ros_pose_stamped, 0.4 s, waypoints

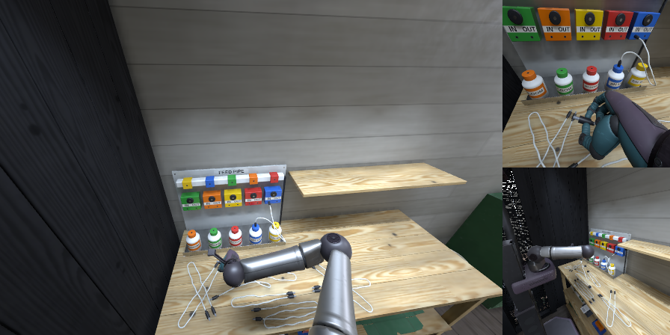R 521 216 166, 20 49 -85, 88 -47 -7, 1, tips 17 35 106, 19 57 108, 6 45 62, -10 42 56, -22 41 51. Base. Camera 33 142 931, 87 -11 -47, -13 -99 0
pose: {position: {x: 0.5205, y: 0.2156, z: 0.1662}, orientation: {x: -0.829, y: -0.486, z: -0.220, w: 0.169}}
gripper: {position: 0.0008}
thumb: {thumb_x: 0.0167, thumb_y: 0.0349, thumb_z: 0.1056}
index: {index_x: 0.0187, index_y: 0.0566, index_z: 0.1079}
middle: {middle_x: 0.0064, middle_y: 0.0448, middle_z: 0.0625}
ring: {ring_x: -0.0103, ring_y: 0.0425, ring_z: 0.0560}
little: {little_x: -0.0216, little_y: 0.0413, little_z: 0.0511}
base: {forward: 0.0000, left: 0.0000, turn_left: 0.000}

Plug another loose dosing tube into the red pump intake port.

pose: {position: {x: 0.5253, y: 0.1769, z: 0.2780}, orientation: {x: -0.865, y: -0.415, z: -0.217, w: 0.180}}
gripper: {position: 0.0000}
thumb: {thumb_x: 0.0227, thumb_y: 0.0647, thumb_z: 0.0831}
index: {index_x: 0.0258, index_y: 0.0292, index_z: 0.0833}
middle: {middle_x: 0.0064, middle_y: 0.0448, middle_z: 0.0624}
ring: {ring_x: -0.0106, ring_y: 0.0428, ring_z: 0.0558}
little: {little_x: -0.0211, little_y: 0.0413, little_z: 0.0510}
base: {forward: 0.0001, left: 0.0001, turn_left: 0.000}
